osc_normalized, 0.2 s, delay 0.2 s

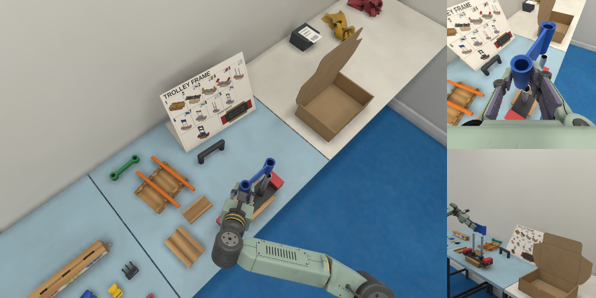R 776 -302 303, 42 -73 -55, -87 -49 -1, 32. Base. Camera 628 -40 1142, 32 -33 -89, -68 -73 3

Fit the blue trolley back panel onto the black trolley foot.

[-0.026, 0.006, -0.016, 0.000, 0.000, 0.000, 0.67, 0.000, 0.000, 0.000]
